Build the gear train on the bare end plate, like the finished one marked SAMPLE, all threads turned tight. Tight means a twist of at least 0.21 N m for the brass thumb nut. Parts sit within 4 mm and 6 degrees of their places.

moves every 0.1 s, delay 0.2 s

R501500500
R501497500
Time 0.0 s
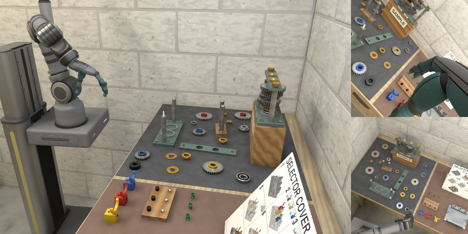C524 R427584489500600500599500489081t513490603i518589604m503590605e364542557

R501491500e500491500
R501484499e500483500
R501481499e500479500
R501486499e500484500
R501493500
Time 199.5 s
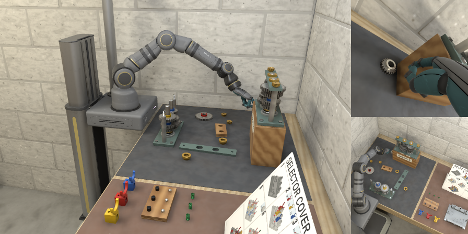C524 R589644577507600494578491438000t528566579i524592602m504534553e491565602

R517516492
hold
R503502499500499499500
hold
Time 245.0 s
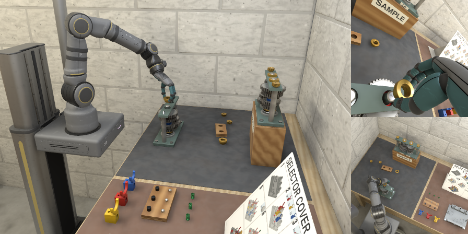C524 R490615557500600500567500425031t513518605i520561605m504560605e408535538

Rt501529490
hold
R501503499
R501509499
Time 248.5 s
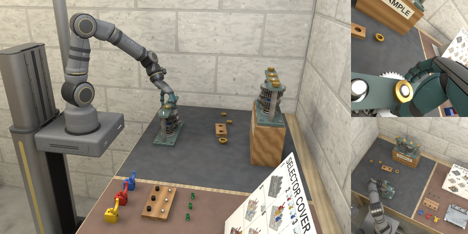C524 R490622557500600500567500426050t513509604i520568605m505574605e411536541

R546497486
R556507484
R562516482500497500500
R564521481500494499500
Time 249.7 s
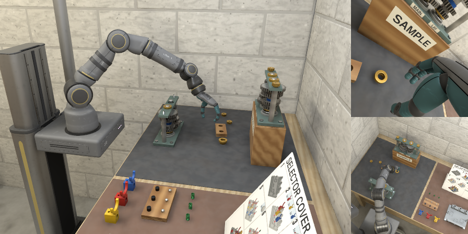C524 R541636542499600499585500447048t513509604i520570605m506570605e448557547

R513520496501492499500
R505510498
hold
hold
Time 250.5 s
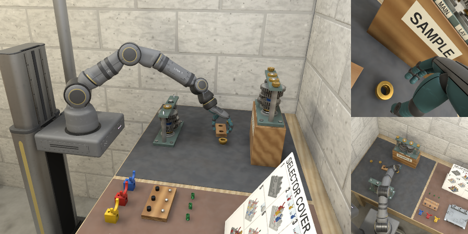C524 R549646540500600500592500460048t513509604i520570605m506570605e454564544

R507532505
R505527504
R503521503
R502513501
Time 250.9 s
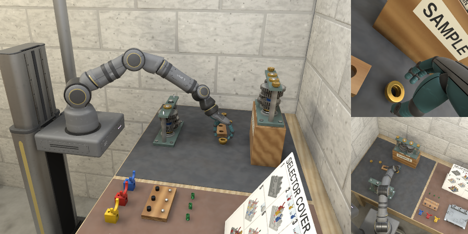C524 R552657542500600500592500460048t513509604i520570605m506570605e458571546

hold
hold
Rt500503500i500498500m500497500
Rt500505500i500495500m500495500
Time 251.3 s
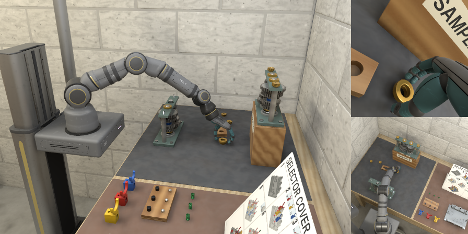C524 R552659542500600500592500460048t513509604i520570605m506570605e459573546

hold
Rt500504500i500495500m500495500
Rt500504500i500495500m500495500
Rt500504500i500495500m500495500
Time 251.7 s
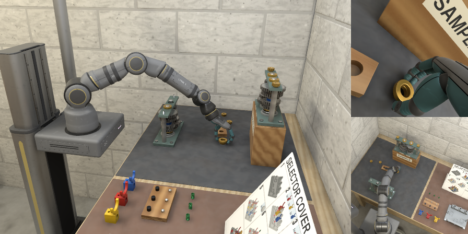C524 R552659542500600500592500460039t513513605i520565605m506565605e459573546

Rt500504500i500494500m500495500
Rt500501500i500499500m500499500
Rt501512498i499494499m500495499
Rt502523494i499490497m499491497
Rt503531490i498486496m499487495
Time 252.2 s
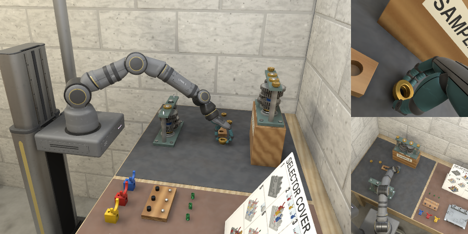C524 R552659542500600500592500460034t513515605i520561606m506561605e459573546

Rt502529491i498486496
Rt502530490i498483496m500485495
Rt502529490
hold
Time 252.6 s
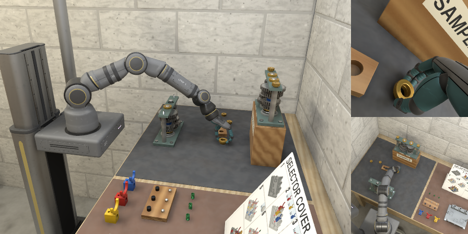C524 R552659542500600500592500460031t513517604i520561605m505560605e459573546

Rt503530490
hold
R499494500
R498484500500498500500
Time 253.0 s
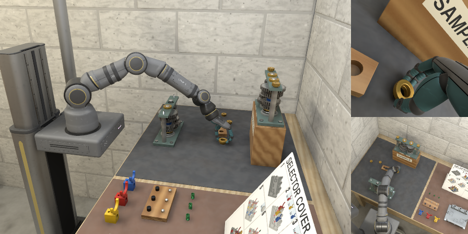C524 R552659542500600500592500460031t512517605i520560606m505560605e459573546

R493470503500493500500
R485457506500488500500
R475451512500484500500
R466450517500482500500
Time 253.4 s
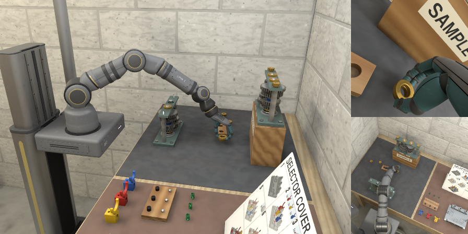C524 R550652543500600500594500466031t512517605i520560606m505560605e456567545

R459454521500481500500
R454458525500481500500
R450463526500481501500
R448466527500481501500
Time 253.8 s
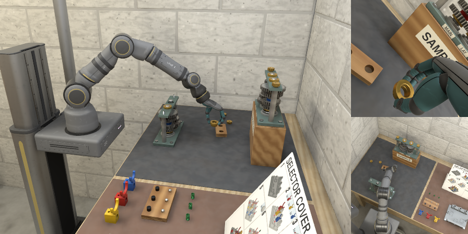C524 R538637550501600500599499486031t512517605i520560606m505560605e444551541

R447468527500480501500
R446470527500480501500
R446471528500480500500
R446472528500481500500
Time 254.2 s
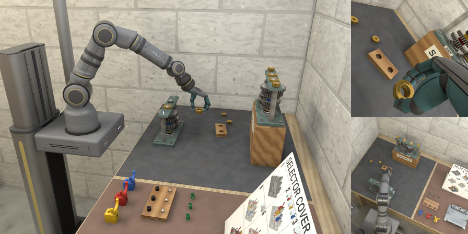C524 R521626559501600500600499508031t512517605i520560606m505560605e429541537

R446474528500481501500
R447476527500482501500
R453482524500483501500
R463490520500487501500
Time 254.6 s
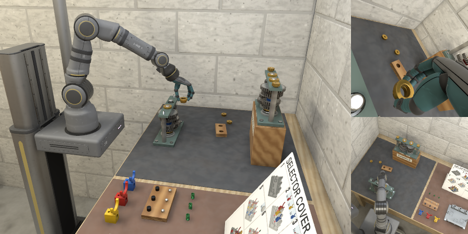C524 R504617568501600500596499529031t512517605i520560606m505560605e412536536

R475497513500491501500
R487500507
hold
hold
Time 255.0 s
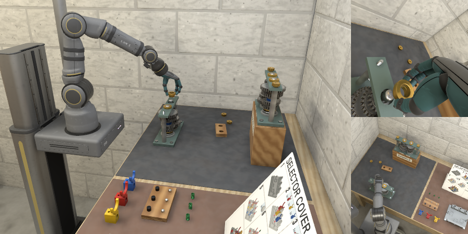C524 R494615573501600499592500540031t512517605i520560606m505560605e404535537

hold
hold
R501505499501500500500
R501510499
R501513499
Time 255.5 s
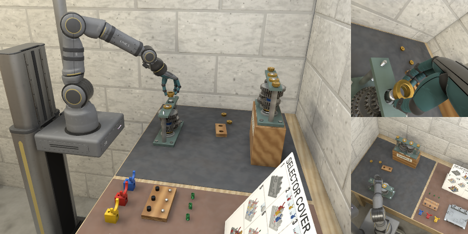C524 R493615574500600500591500541031t512517605i520560606m505560605e404535537

R501512500
R501510500
R501509499
R501509499
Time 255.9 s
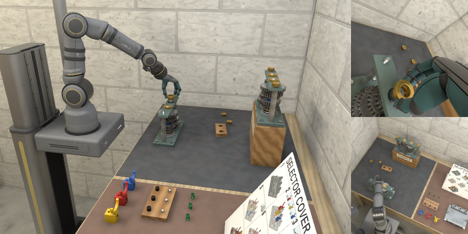C524 R494619574500600500591500541031t512517605i520560606m505560605e406535536

R500509499
R500507499
Rt504530490i498484495
hold
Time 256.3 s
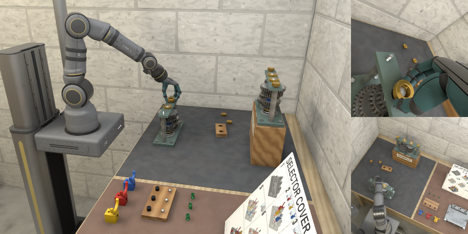C524 R494622574500600500591499541031t512517605i520560606m505560605e408535536

hold
R500499500
R500498500
R500497500
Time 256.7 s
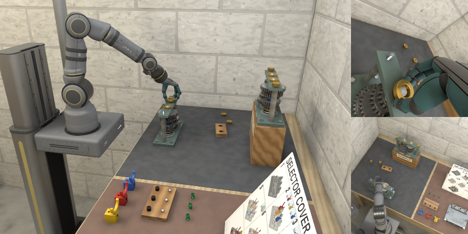C524 R494622574500600500591499541031t513517605i521560605m505560605e408535536

R500496499
hold
hold
hold
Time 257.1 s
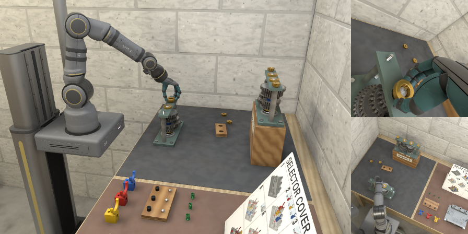C524 R494621574500600500591500541031t513517605i521560605m505560605e407535536

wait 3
R500500499
R500501499
R500502499
R500503499
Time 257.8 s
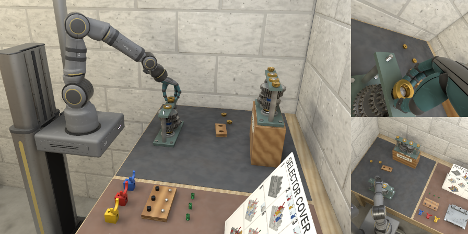C524 R494622574500600500591500541031t513517605i521560605m505560605e407535536

R500503499
hold
R500501499
hold
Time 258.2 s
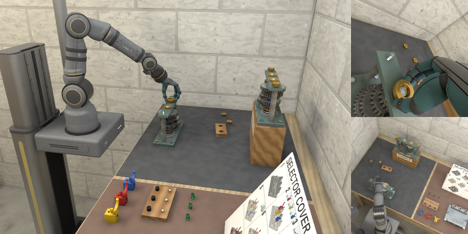C524 R494623574500600500591500541031t513517605i521560605m505560605e408535536

hold
hold
R500501499
hold
R500502499
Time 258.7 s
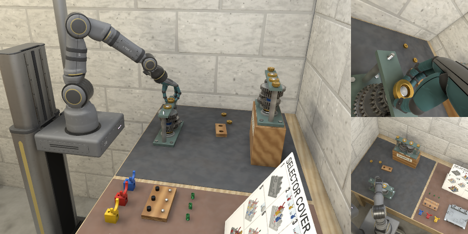C524 R494623574500600500591500541031t513517605i521560605m505560605e408535536

R500502499t502523493i498488496m500489496
Rt501508499i499496499m500496499
Rt500499500i500501500m500501500
Rt500499500i500501500m500501500
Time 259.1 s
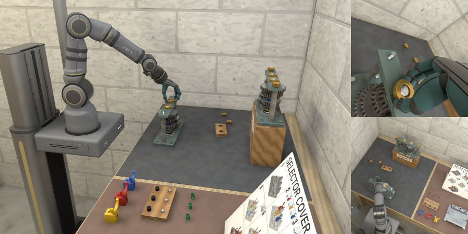C524 R494624574500600500591500541031t513516605i520560605m505560605e409535536

Rt500499500i500502500m500502500
Rt500498500i500502500m500502500
Rt500495500i500505500m500505500
Rt500494500i500507500m500508500
Rt500496500i500505500m500506500
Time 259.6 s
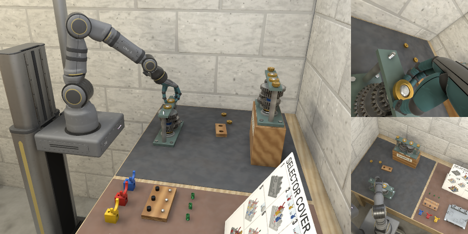C524 R493624574500600500591500541037t513514605i521563605m505563605e409535536

Rm500503500
R501498499i499500500
R501490499t500501500m500499500
R503481497t500504500i499497500m500497500
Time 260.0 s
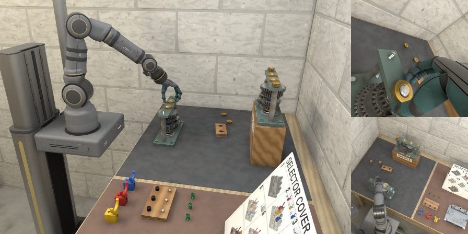C524 R493624574500600500591500541047t513509605i521569605m505569605e409535536

R512480490i500498500m500498500
R523486481t501513498i500494499m500494498
R537498470t500501500i500499500m500499500
R546509463t500511498i500494499m500494499
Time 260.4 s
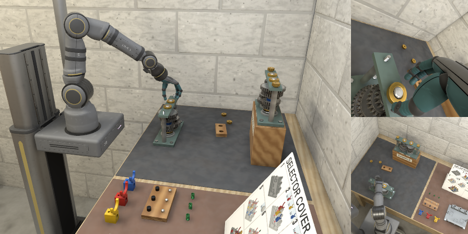C524 R497618571500600500591500541040t513514605i520566605m505567605e408535536

R552518458t499496501i500500501m500500501
R553523457
R553526457500500500500
R552528458t500497500i500501500
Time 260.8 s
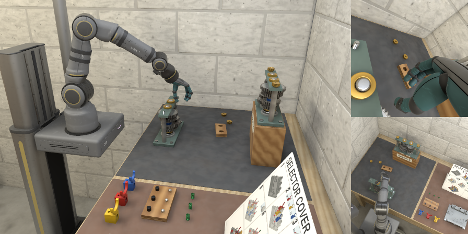C524 R512622559500600500591500541035t513517605i520564606m505564605e422538532

R552529458
R551530458
R551530458
R551529459
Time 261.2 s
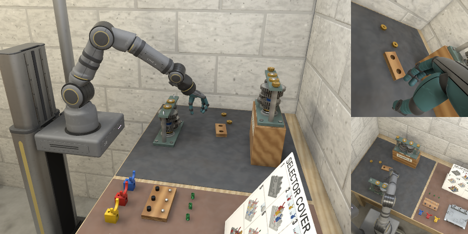C524 R527631547499600500591501541038t512514605i520564606m505565605e439547525

R551529459500500499500
R549528461
R542524466
R533519473
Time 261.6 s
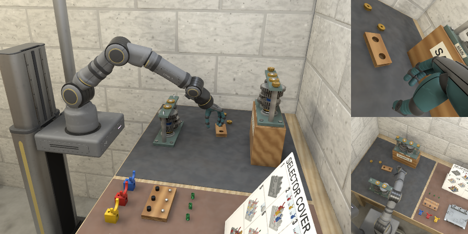C524 R546642532499600501591501541038t512514605i520565606m505565605e452563519

R520511484500500499500
R510505492
hold
hold
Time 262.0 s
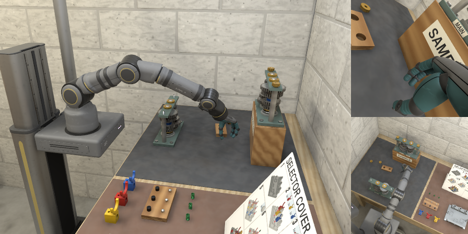C524 R554647525499600501591500541038t512514605i520565606m505565605e458574517

hold
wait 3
R499499500
hold
hold
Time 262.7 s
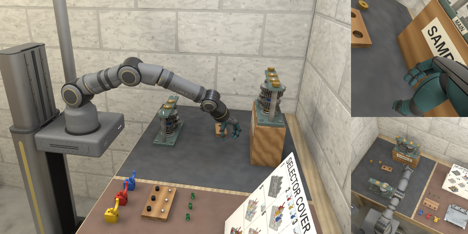C524 R555647525500600501591500541038t512514605i520565606m505565605e459574517

hold
hold
B500507500
B500518500
B500531499
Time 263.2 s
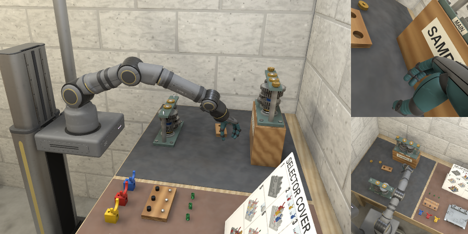C524 R555647526500600501591500541038t512514605i520565606m505565605e459574518

R500500503 B500542499
B500552499
B500559499
B499563499
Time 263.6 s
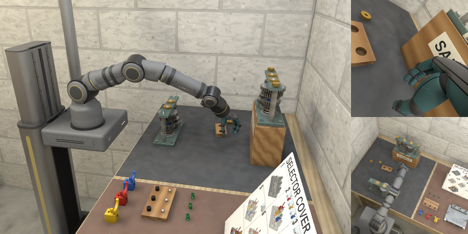C524 R558647541500600501591500541038t512514605i520565606m505565605e462574534

B499565499
B500564498
B500560498
B500553499
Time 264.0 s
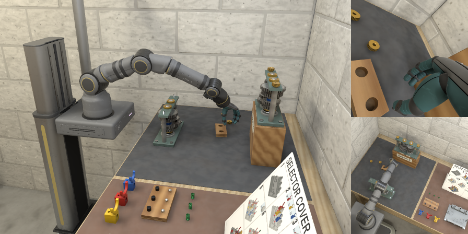C524 R564647571500600500591500541038t512514605i520565606m505565605e467574561

B500544499
B500534499
B500522500
hold
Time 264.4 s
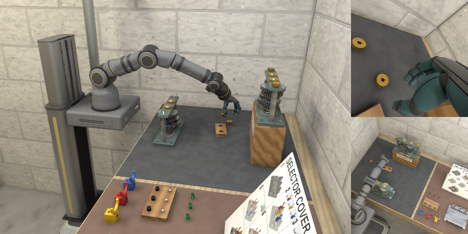C524 R567647587500600500592500540038t512514605i520565606m505565605e471574579

hold
hold
R500510504 B500501500
R500521509
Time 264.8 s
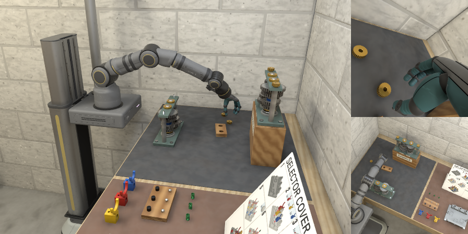C524 R568647588500600501591500540038t512514605i520565606m505565605e471574582

R499529510
R499530508500499500500
R499526505
R500521504
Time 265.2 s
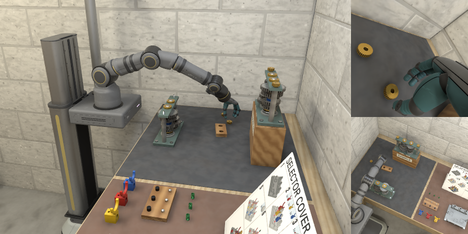C524 R568654591500600501591500541038t512514605i520565606m505565605e473577582

R500513502
hold
hold
Rt500503500i500497500m500497500
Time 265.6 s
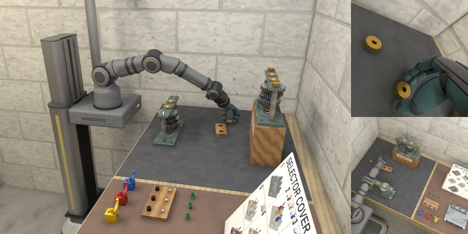C524 R568660592500600500591500541038t512514605i520565606m505565605e474580582

Rt500506500i500494500m500495500
Rm500495500
Rt500505500i500494500m500495500
Rt500505500i500494500m500495500
Ri500494500m500495500
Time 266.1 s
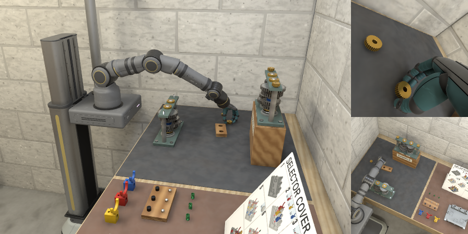C524 R568660592500600500591500541028t513519605i520559606m505559605e474580582

Rt500500499i500499500m500495500
Rm500494500
Rt501506499i499495499m500498499
Rt501515497i499491498m500496498
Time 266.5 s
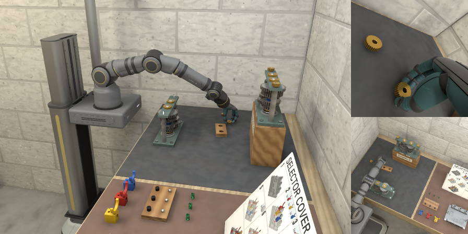C524 R568660592500600500591500541024t512519605i520556606m505555606e474580582

Rt501519496i499490497m500496497
Rt501517496m500495498
Rm500494497
hold
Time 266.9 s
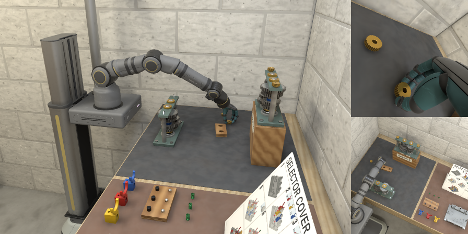C524 R568660592500600500591500541021t512521604i520555606m505555605e474580582

Rt503517495m499493497
Ri498490497
Rt503518495
hold
